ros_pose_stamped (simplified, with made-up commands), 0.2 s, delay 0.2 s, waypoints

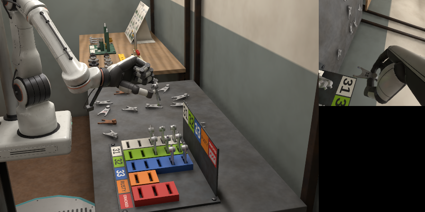R 523 -225 213, 90 -29 -32, 36 92 16, 8, tips 25 44 155, 25 83 156, 9 64 89, -14 61 80, -31 59 72. Base. Camera 290 -1461 665, 17 91 -38, 98 -20 -2
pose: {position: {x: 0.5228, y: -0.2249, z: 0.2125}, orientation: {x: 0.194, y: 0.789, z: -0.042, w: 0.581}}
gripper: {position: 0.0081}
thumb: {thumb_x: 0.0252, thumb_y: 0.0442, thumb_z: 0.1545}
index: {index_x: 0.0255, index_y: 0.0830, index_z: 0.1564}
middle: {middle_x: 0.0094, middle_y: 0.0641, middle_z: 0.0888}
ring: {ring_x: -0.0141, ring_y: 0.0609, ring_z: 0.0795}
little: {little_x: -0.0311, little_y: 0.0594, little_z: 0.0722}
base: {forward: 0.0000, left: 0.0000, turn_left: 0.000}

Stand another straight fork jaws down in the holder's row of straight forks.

pose: {position: {x: 0.4633, y: -0.2647, z: 0.1441}, orientation: {x: 0.060, y: 0.854, z: -0.018, w: 0.517}}
gripper: {position: 0.0000}
thumb: {thumb_x: 0.0264, thumb_y: 0.0551, thumb_z: 0.1504}
index: {index_x: 0.0274, index_y: 0.0725, index_z: 0.1515}
middle: {middle_x: 0.0094, middle_y: 0.0641, middle_z: 0.0887}
ring: {ring_x: -0.0142, ring_y: 0.0608, ring_z: 0.0797}
little: {little_x: -0.0302, little_y: 0.0587, little_z: 0.0721}
base: {forward: -0.0004, left: -0.0003, turn_left: 0.000}
